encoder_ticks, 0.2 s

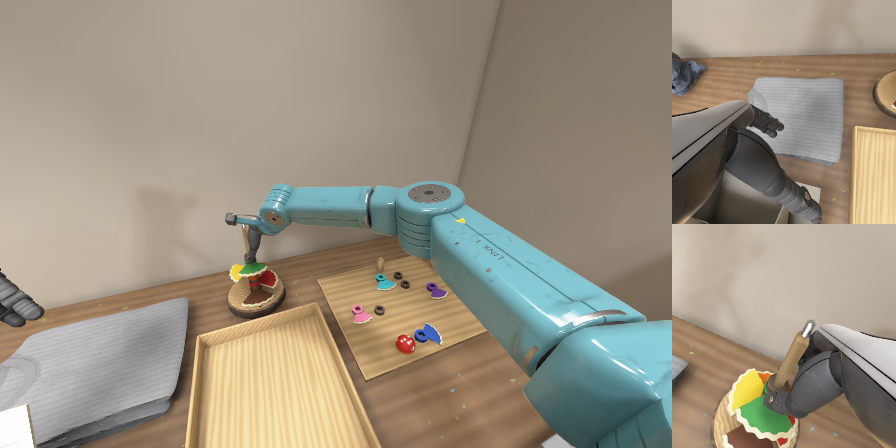R joints 105 29 -102 63 72 -45 72, 744 -185 153, 14 35 -93, 95 -32 2, 17, tips 15 25 124, 15 70 125, 7 44 66. L joints 95 20 -47 76 64 -115 76, 586 132 284, -31 -40 -86, -79 -40 47, 96, tips 15 12 123, 21 -106 124, 4 -106 125. Torso joints 229. Base. Head -36 28. Camera 175 -53 531, 72 -51 -47, -58 -81 0
3244,2376,883,2768,2865,1537,2867,17,15,25,124,15,70,125,7,44,66,3131,2279,1517,2909,2774,739,2918,96,15,12,123,21,-106,124,4,-106,125,229,0,0,2048,1643,2369

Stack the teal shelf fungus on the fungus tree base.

3244,2376,883,2769,2865,1537,2867,21,15,22,124,15,71,125,7,44,70,3131,2279,1517,2910,2774,738,2918,96,15,12,123,21,-106,124,4,-106,125,229,0,0,2048,1643,2369
